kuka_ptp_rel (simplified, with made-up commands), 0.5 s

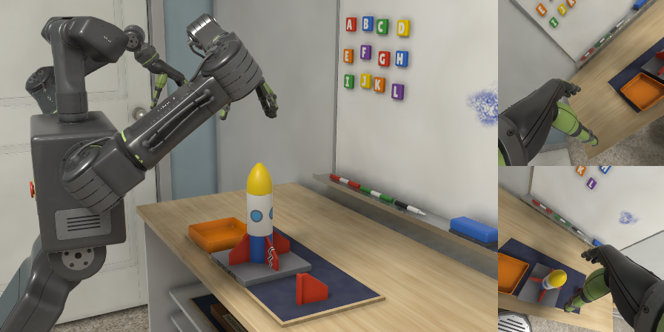R joints 128 13 -84 94 -89 96 -99, 426 37 409, 0 -1 -100, 100 0 0, 96, tips 15 -12 123, 21 106 124, 4 106 125, -13 107 122, -28 104 102. L joints 42 111 -6 114 109 -81 20, 333 424 383, 0 -1 -100, -100 0 0, 96, tips 15 12 123, 21 -106 124, 4 -106 125, -13 -107 122, -28 -104 102. Torso joints 424. Base. Camera -49 -1282 643, 33 91 -25, 94 -34 -1

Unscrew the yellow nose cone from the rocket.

R: PTP_REL {A1 -0.26, A2 1.09, A3 0.03, A4 0.62, A5 -0.07, A6 -0.21, A7 -0.32}
L: PTP_REL {A1 -1.94, A2 0.39, A3 1.93, A4 0.49, A5 0.13, A6 0.30, A7 0.93}
SET_base({forward -2.9, left 52.6, turn_left 6.07})
